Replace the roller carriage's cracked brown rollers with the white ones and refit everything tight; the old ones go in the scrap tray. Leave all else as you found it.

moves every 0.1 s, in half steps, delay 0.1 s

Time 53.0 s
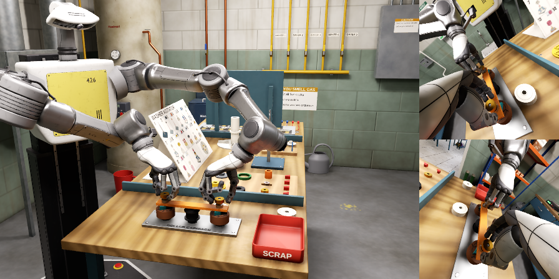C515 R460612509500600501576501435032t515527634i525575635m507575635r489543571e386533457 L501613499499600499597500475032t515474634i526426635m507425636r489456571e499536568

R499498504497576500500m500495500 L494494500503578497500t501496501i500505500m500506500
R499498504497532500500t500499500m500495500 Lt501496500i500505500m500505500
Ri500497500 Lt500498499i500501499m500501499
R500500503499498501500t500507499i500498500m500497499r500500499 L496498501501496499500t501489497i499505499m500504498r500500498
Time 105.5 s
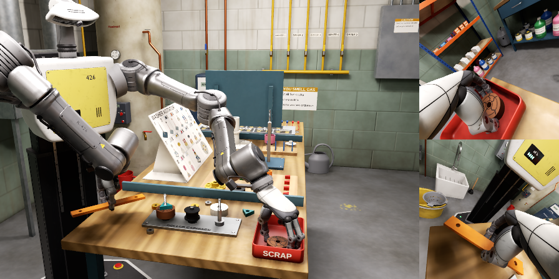C515 R418618503500600500447500585023t515531634i526569635m507570635r489547560e380510456 L539630466500600500424500565055t513485633i526414635m507414636r488454560e495557567

Rt500520494 Lt499505500
Rt500520494 L497496506r501501506
Rt500520494 Lm499499500r501501505
Rt500520494 Lr501502504
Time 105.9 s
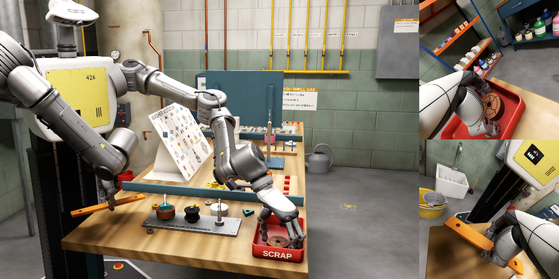C515 R418618503500600500447500585023t515531634i526569635m507570635r489547560e380510456 L539630467501600500424500565068t512491634i526407635m507408636r489455568e495557567

Rt500520494 Lr500501503
Rt500520494 Lt500499500
Rt500520494 L497492503
Rt500520494 L497482503
Rt500520494 L499464501e503478494
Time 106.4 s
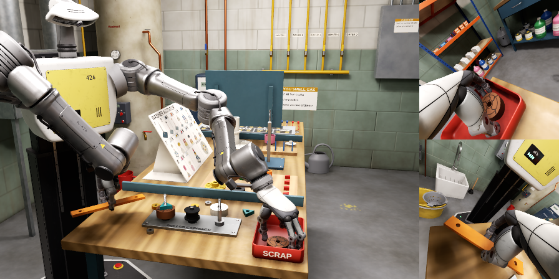C515 R418618503500600500447500585023t515531634i526569635m507570635r489547560e380510456 L539630467500600500424500565067t512491634i526407635m507407636r489457571e496556568

Rt500520494 L497448503e509466497
Rt500520494 L500444508
Rt500520494 L504454521500498500500
Rt500520494 L509468541500494500500
